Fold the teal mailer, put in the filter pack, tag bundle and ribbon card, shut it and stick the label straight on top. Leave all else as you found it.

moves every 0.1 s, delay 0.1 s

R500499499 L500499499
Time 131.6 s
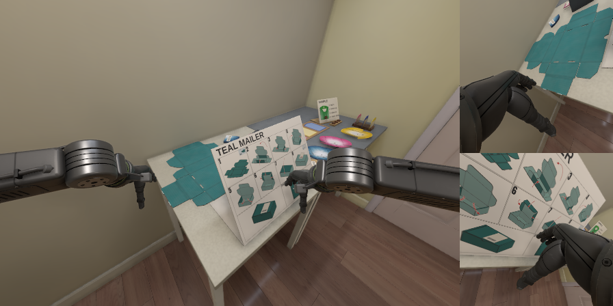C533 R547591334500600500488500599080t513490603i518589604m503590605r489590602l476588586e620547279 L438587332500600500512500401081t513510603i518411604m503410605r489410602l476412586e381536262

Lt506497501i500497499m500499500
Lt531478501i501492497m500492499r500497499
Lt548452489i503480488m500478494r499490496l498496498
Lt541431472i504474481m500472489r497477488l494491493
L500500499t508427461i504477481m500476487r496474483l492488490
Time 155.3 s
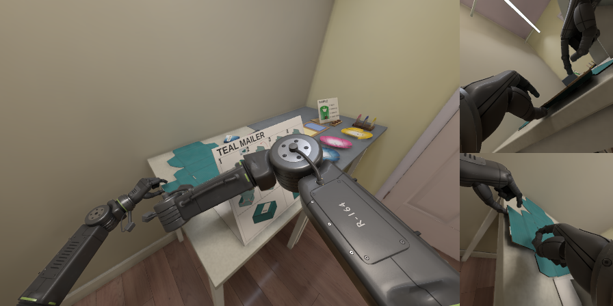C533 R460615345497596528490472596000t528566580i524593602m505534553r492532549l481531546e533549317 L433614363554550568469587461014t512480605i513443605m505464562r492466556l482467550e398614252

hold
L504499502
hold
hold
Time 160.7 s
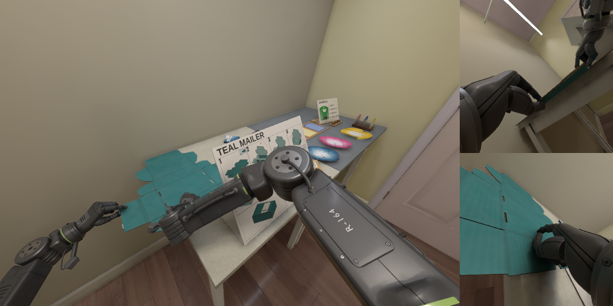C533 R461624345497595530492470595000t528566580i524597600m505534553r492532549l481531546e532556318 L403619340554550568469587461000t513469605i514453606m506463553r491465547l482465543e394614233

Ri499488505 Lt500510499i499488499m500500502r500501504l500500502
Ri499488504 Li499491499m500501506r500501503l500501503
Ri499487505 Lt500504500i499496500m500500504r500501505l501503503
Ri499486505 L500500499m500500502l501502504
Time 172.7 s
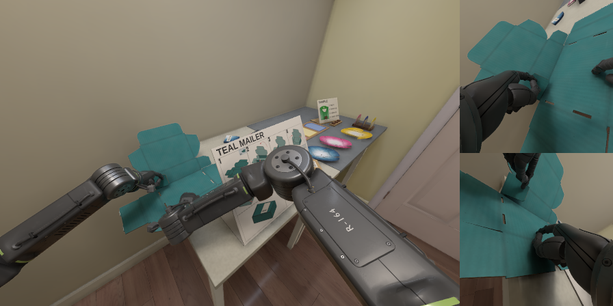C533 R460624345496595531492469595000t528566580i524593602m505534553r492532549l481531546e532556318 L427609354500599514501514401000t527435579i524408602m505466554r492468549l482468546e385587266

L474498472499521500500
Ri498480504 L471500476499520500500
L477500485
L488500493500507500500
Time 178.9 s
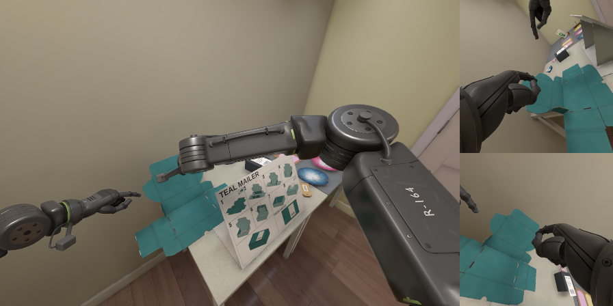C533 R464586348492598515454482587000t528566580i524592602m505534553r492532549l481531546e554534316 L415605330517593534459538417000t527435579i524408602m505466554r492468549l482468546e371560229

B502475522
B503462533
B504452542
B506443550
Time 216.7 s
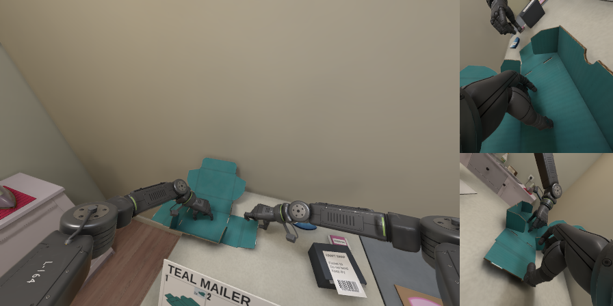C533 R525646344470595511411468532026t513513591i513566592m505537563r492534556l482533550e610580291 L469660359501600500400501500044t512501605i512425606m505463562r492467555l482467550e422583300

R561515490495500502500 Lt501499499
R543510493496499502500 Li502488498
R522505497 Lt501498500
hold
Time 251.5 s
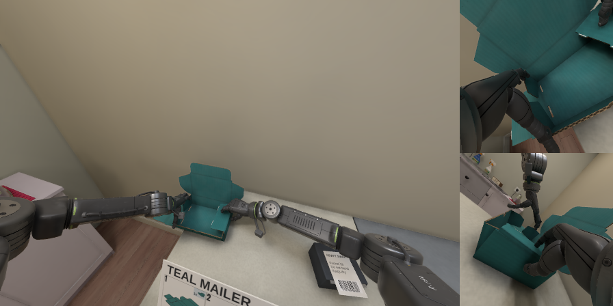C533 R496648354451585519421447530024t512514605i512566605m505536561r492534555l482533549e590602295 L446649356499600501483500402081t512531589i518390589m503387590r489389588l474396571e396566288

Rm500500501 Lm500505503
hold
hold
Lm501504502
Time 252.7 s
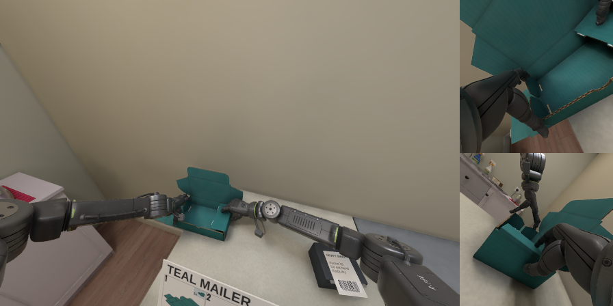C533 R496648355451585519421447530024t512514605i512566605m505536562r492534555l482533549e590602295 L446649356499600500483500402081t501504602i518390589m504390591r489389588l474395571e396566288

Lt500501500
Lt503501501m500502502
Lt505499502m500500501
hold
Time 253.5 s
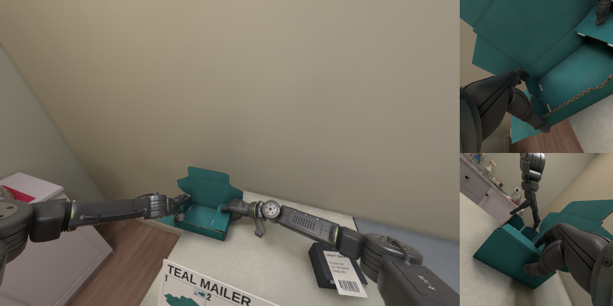C533 R496648355451585519420448530024t512514605i512566605m505536562r492534555l482533549e590602295 L446649356499600501483501402081t505503604i518390589m503389591r489389588l474395571e396566288

R493504500493500482500
R495505500493501482500e480435543
R499503501495501487500e482451530
hold
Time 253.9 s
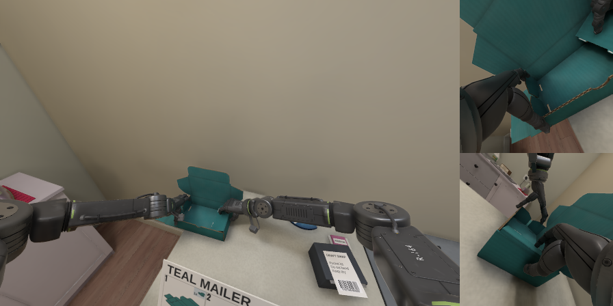C533 R494650355469594513412467534025t512513605i512565605m505536562r492534555l482533549e585582309 L446649356499600501483501402081t505503604i518390589m503388591r489389588l474395571e396567288

hold
R501500499499500499500
hold
hold
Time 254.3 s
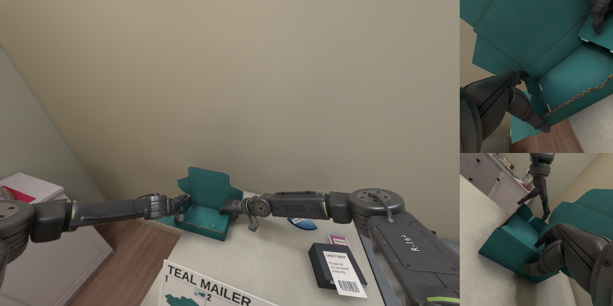C533 R495650355472595511411470535024t512514605i512565605m505536562r492534555l482533549e584580311 L446650356499600501483501402081t505503604i518390589m503388591r489389588l474395571e396567288

R499500499t500497500i500502500m500500501r500500501l500500501
Rt500493500i500507500
Rt500502500i500501500
R499501498498500496500t500506500i501500500
R500502498496499490500t500505500i501500500
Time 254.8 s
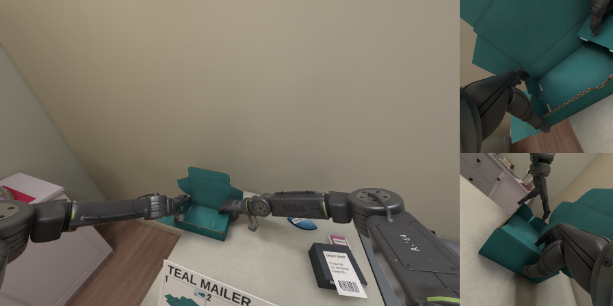C533 R494650355472595511411470535030t512510605i512570605m505536563r492534556l482533550e584579311 L446650356499600501483501402081t505503604i518390589m503388591r489389588l474395571e396567288

R500503499494499484500t500506499i500501500e476473517
R501503500493500481500t501508498i500491499m500500499r500500499l500500499
R501503500493500481500m500500498r500500498
R502502500493500483500t501506499i501491500m500500498l500500498
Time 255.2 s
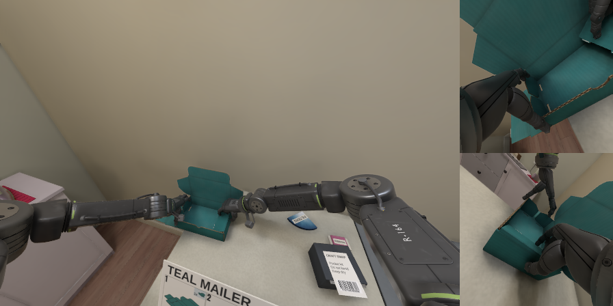C533 R495651354486599505408485535022t512518604i512569605m505536562r492534556l482533550e578572315 L446650356499600501483501402081t505503604i518390589m503388591r489389588l474395571e396567287

R502501499494500486500t501507499i501493500m500500498r500500498
R503501499496500489500t500509498i501492499
R503501498497500492500t500505499i501493499m500500499l500500499
R504501498498500495500i500492499
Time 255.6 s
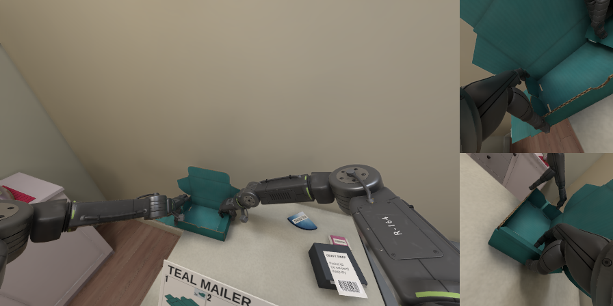C533 R496652354505600498407505536014t513524603i513564605m505537560r492534553l482533548e571567318 L446650356500600501483501402081t505503604i518390589m503388591r489389588l474395570e396567287

R503500498t500504500
R503500499500500500500t499503500 L501501499499500500500
R502499499t499504500i501492499
hold
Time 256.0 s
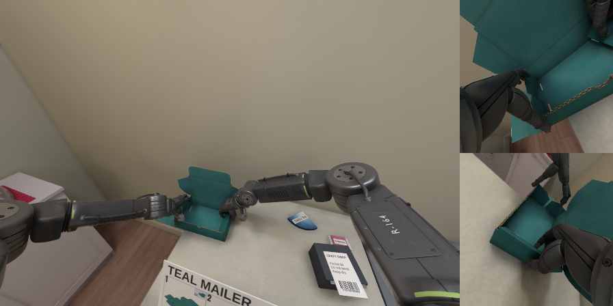C533 R497652354508600497407509536012t513525604i512563605m505537559r492534553l482533548e570567318 L446650356500600501483501402081t506503604i518390589m503387590r489389588l474395570e396567287

Rt500504499i501492499
Rt500506498i501491498
Rt500507498i501490498
Rt500508498i501489498m500500499r500500499
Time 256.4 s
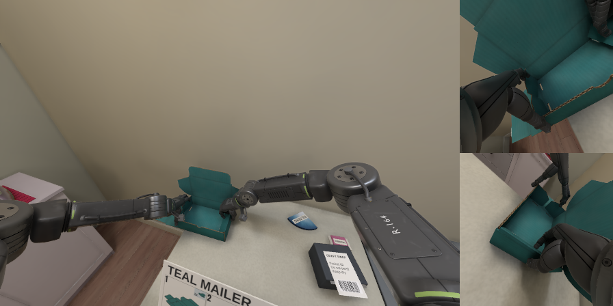C533 R497652354508600497407508536010t513525604i513561605m505537559r492534553l482533548e571567318 L446650356500600501483501401081t506503604i518390589m503387590r489389588l474395571e396567287

Rt500509498i501489498l501500499
Rt500511497i501489498
Rt501513496i502488497m500500499r500501499
Rt501514496i502487497m500500498
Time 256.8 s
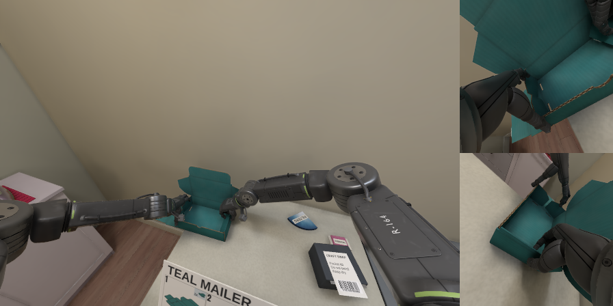C533 R497652354508600497407508536008t512526604i513557605m505537559r492534552l482533547e571567318 L446650356500600501483501401081t506503604i518390589m503387590r489389588l474395570e396567287

R501501499500501499500t501515495i501486496
R500502499498502496500t501516494i501485495r499500499l500501499
R500502499498503494500t501518494i502483495
Rt502519493i503483494m500499499 Lt499495501
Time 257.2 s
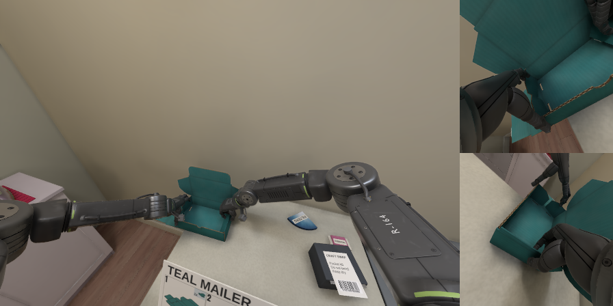C533 R497652354509600497407510536007t512527604i513556605m505538557r492535551l482534546e570566318 L446650356500600501483501401081t506503604i518390589m503387590r489389588l474395570e396567287

Rt502520493i503482494r500500499 Lt499492501
Rt503521492i503481493m500499499l500500499 Lt499491501
hold
Rt503523490i503479492m500500498
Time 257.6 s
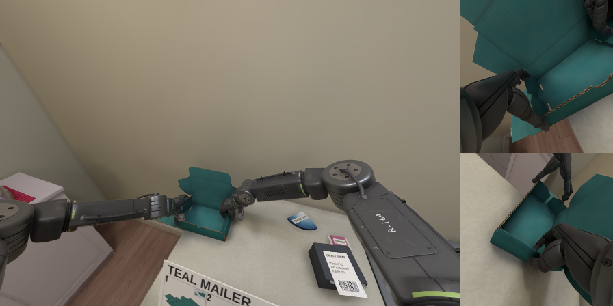C533 R497653354513599495409514538006t512528604i513556605m505537557r491535550l482534546e568566319 L446650356500600500483500401081t505500605i518390589m503387590r489389588l474395570e396567288

Lt500495501
Rt503525489i503477491r500501499
R501501500t504526488i504476490l500500499
hold
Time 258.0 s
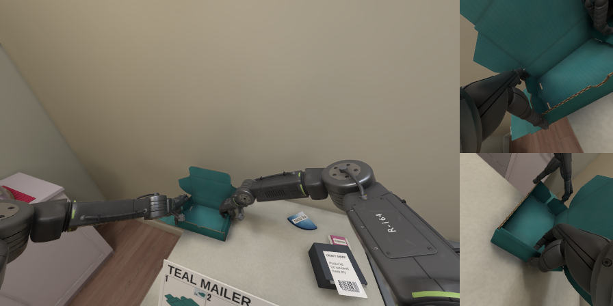C533 R497653354513599495409514538006t512528604i512556604m505538555r492535550l482534545e568566319 L446650356500600500483500401081t505498605i518390589m503387590r489389588l474395570e396567288

Rt504527487i504474489m500500499r500500499
Rt503528486i500474488
Rt503529485i500473487
Rt504530485r500501499l500501499
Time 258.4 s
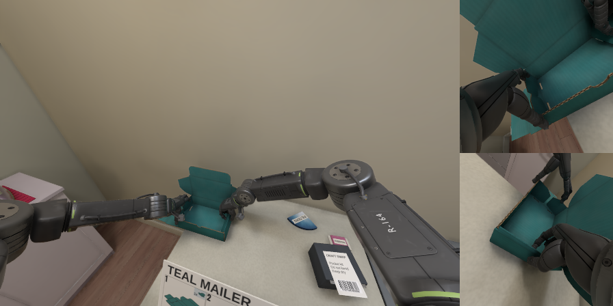C533 R497653354513599495409514538005t513528604i516554605m505538554r492535548l482534544e568566319 L446650356500600500483500401081t505498605i518390589m503387590r489389588l474395570e396567288

Rt505531484i503472486m500500499
Rt505532483i504471486
R502500499501501504500
R504498499503501508500
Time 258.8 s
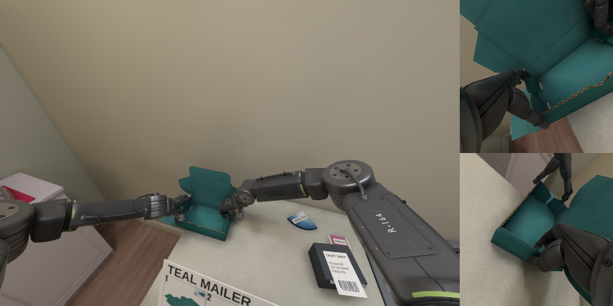C533 R497653354513599495409514538005t512529604i513554604m505538553r492536548l481535543e568566319 L446650356500600500483500402081t505498605i518390589m503387590r489389588l474395570e396567288

R505497499506501514500
R505497498508501517500
R505497497509501520500e534520485
R505498496509501521500
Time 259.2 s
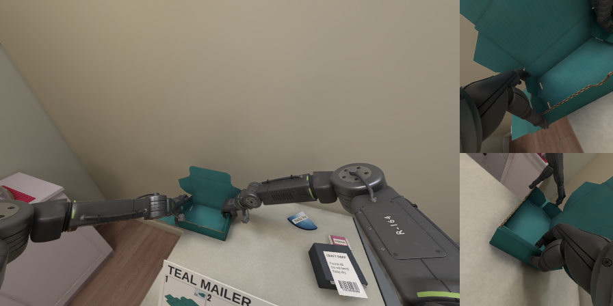C533 R498652354498600501408497539003t512530603i514553604m505539553r492536548l481535543e577568316 L446650356500600500483500402081t506497605i518390589m503387590r489389588l474395570e396567287

R505498497507500517500
Lt499495501
R501498498502500504500 L500501499t499493501
Lt499492501
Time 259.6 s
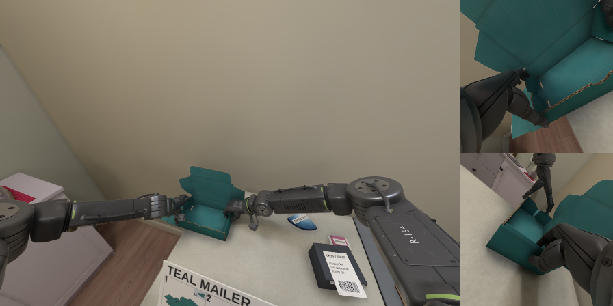C533 R498652354481598508410480538003t512530603i514553604m505539553r492536548l481535543e582573313 L446650356500600500483500402081t506495606i518390589m504387591r489389588l474395570e396567287

Lt499493500
Rt507530483r500500499
hold
hold
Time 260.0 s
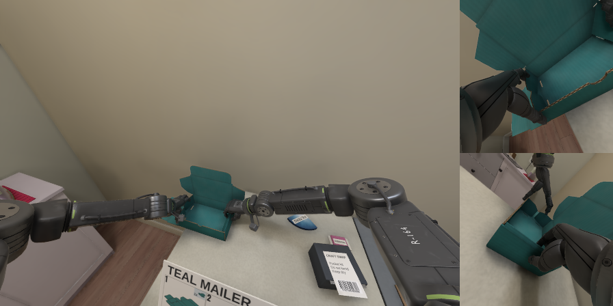C533 R499652354481598508410479539003t512530603i514553604m505539553r492536547l481535543e583573312 L446650356500600500483500402081t504490606i518390589m504387591r489389588l474395570e396567287

R499501499498501495500
R498503499494501488500
R497505500491502481500
R496506500490502479500
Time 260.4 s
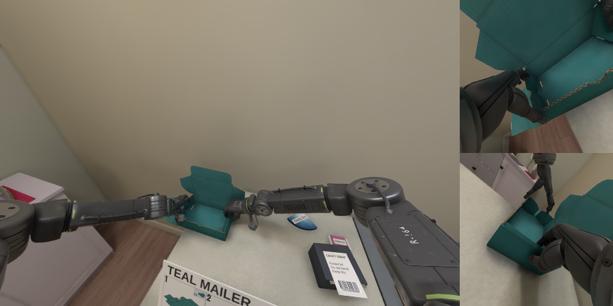C533 R498652354486599507409484539002t513531603i514553604m505538552r492536547l481535543e581573313 L446650356500600500483500402081t504490606i518390589m504387591r489389588l474395570e396567287

R497506500492502483500 Lt500494500m500501501
Lt500492500
R499505499498500496500 Lt500491500
Lt500491500m500501501
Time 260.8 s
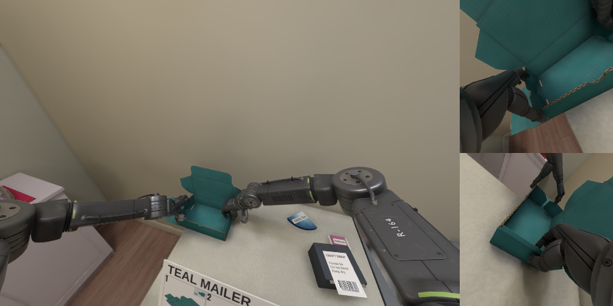C533 R498653354506600498409506542002t513530603i514551604m505538552r492536547l481535543e573569317 L446650356500600500483500401081t504486606i518390589m503389592r489389588l474395570e396567288

hold
Lm500501500
R502504498501500503500t506531483i504476488
R503504497503500508500
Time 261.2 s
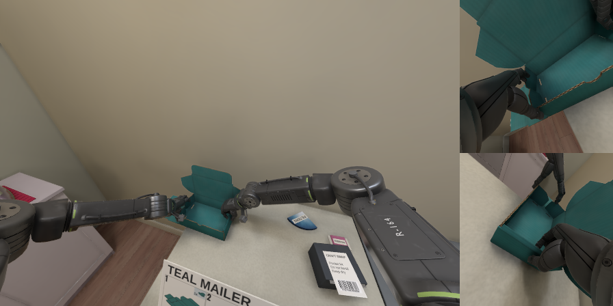C533 R498653354506600498409507541001t513530603i514551603m505538552r492536547l481535543e573569317 L446650356500600500483500402078t503481606i518390589m503390593r489389588l474395570e396567288

R504503497505500512500
R504503496506500514500
R504503496505500511500
hold
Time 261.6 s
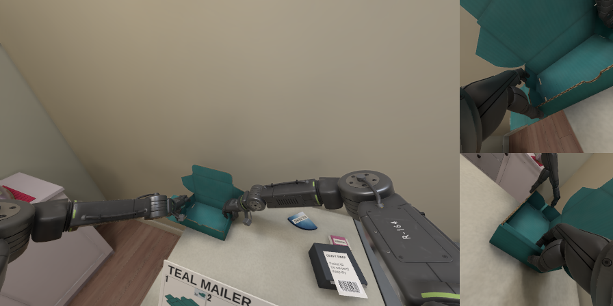C533 R499652354495600502409495541002t513530603i514551604m505539553r492536547l481535543e578571315 L446650356500600500483500402077t503480606i518390589m503390592r489389588l474395570e396567288

hold
Ri504475487
hold
hold
R500505498498501496500t505527486i504478489m500499500
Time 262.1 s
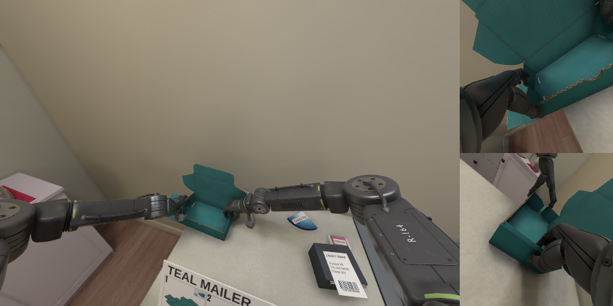C533 R499652354490599505409489541002t513530603i514551604m505539553r492536547l481535543e581572314 L446650356500600500483500402077t503479606i518390589m503390592r489389588l474395570e396567288

R499506499495502491500t504523489i503482492
R498507500493503487500t504519492i502485494
R497508500492503485500t504517493i502487495
R497509500492503485500t504515494i502488496
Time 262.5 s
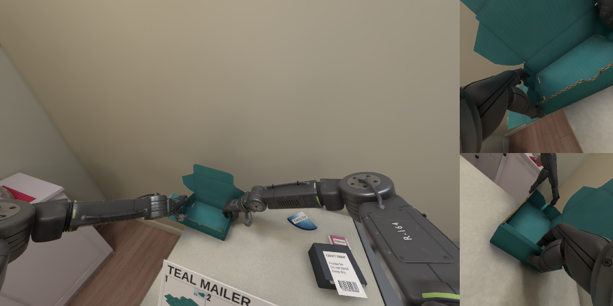C533 R498653354498600501410498543002t513530603i513551604m505539551r492536547l481535543e577571315 L446650356500600500483500402076t503479606i518390589m503390592r489389588l474395570e396567288

R498510500493503486500t504514495i502490497e473496508
R499509500495502490500t504514495i502491497
Rt504514495i501493498
Rt501515495i501492498
